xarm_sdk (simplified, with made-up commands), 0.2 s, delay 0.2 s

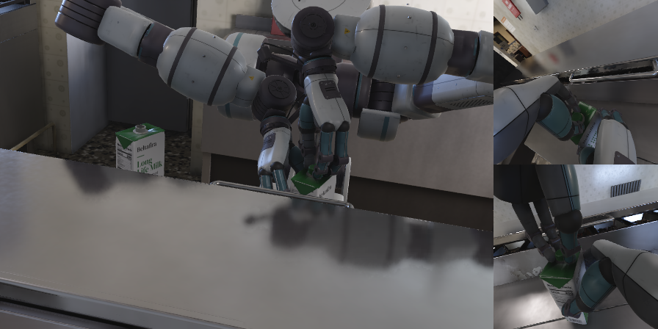R 625 57 119, 26 61 -74, 92 -39 1, 86, tips 22 3 154, 29 111 156, 5 108 155. L 629 71 212, 0 -2 -100, -79 -61 2, 17, tips 23 -38 153, 30 -78 155, 6 -71 154. Camera 1692 129 689, -89 -16 -42, -21 97 8
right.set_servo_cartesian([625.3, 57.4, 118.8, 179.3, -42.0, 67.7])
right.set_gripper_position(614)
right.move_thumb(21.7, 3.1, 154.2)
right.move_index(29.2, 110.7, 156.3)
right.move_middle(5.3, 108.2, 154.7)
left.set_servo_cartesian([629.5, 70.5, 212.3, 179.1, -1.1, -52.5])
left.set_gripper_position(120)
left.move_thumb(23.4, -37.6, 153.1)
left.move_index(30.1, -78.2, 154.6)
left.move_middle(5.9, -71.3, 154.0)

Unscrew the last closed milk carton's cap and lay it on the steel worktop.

right.set_servo_cartesian([626.2, 57.6, 118.5, 179.3, -42.0, 67.7])
right.set_gripper_position(509)
right.move_thumb(21.7, 13.4, 154.9)
right.move_index(29.2, 110.4, 156.3)
right.move_middle(5.8, 100.2, 153.8)
left.set_servo_cartesian([629.3, 70.4, 212.0, 179.5, -0.2, -16.1])
left.set_gripper_position(15)
left.move_thumb(24.2, -46.1, 151.0)
left.move_index(29.5, -71.1, 152.5)
left.move_middle(6.3, -68.8, 152.8)
